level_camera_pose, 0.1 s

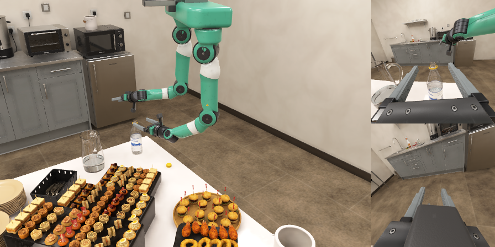R -439 766 1869, -77 34 54, 64 37 67, 42. L -241 771 1558, -71 3 70, 70 0 71, 80. Base. Camera 994, 0 45 89, 100 -1 0
R390692717423534554564537567042 L440693639429503570570500571080 B500500500

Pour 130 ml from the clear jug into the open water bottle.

R390699717 L440700639
